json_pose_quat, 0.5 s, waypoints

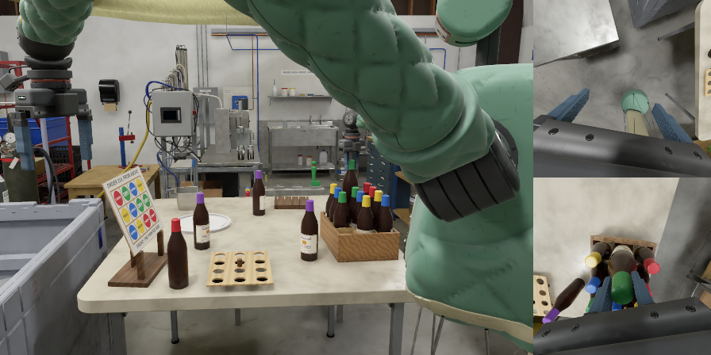R 563 -908 324, 1 0 -100, -62 -78 0, 33. L 727 415 547, 0 0 -100, 0 -100 0, 110. Base. Camera 54 937 667, 44 -88 -20, -90 -45 -1
{"right": {"position": [0.563, -0.908, 0.324], "rotation": [0.001, -0.944, 0.330, -0.005], "gripper": 0.033}, "left": {"position": [0.727, 0.415, 0.547], "rotation": [0.001, -1.000, 0.000, 0.001], "gripper": 0.110}, "base": [0.000, 0.000, 0.000]}

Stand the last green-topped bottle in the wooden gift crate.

{"right": {"position": [0.562, -0.907, 0.249], "rotation": [-0.001, -0.944, 0.330, -0.004], "gripper": 0.023}, "left": {"position": [0.726, 0.416, 0.546], "rotation": [0.000, -1.000, 0.000, 0.001]}}
